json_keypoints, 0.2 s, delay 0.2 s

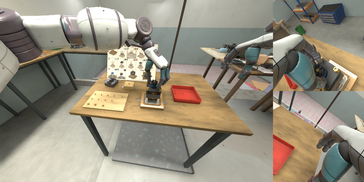R 727 -449 220, -1 0 -100, 100 -5 -1, 90, tips 22 3 153, 34 113 155, 9 113 154. L 695 -59 155, 0 3 -100, 52 85 2, 39, tips 22 -28 153, 34 -88 155, 9 -87 154. Base. Head 4 38. Camera 265 6 419, 79 6 -61, 7 -100 0
{"right": {"points": [728.0, -449.1, 340.1, 672.3, -446.3, 220.5, 781.9, -452.0, 219.7], "thumb": [21.6, 2.9, 153.3], "index": [33.9, 113.2, 154.7], "middle": [9.4, 112.9, 154.3]}, "left": {"points": [695.7, -62.6, 274.5, 710.7, -34.5, 155.2, 680.0, -84.4, 153.9], "thumb": [21.7, -28.4, 153.3], "index": [33.8, -87.5, 155.0], "middle": [9.3, -87.2, 154.4]}, "base": [0.0, 0.0, 0.000], "head": [0.075, 0.661]}

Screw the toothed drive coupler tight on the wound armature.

{"right": {"points": [727.6, -448.8, 339.4, 671.5, -446.1, 219.9, 781.6, -451.8, 219.0], "thumb": [21.6, 2.5, 153.2], "index": [33.8, 113.5, 154.7], "middle": [9.4, 113.1, 154.3]}, "left": {"points": [694.5, -59.3, 275.4, 688.5, -30.5, 155.4, 699.5, -87.9, 155.4], "thumb": [21.7, -28.5, 153.3], "middle": [9.3, -87.2, 154.5]}}
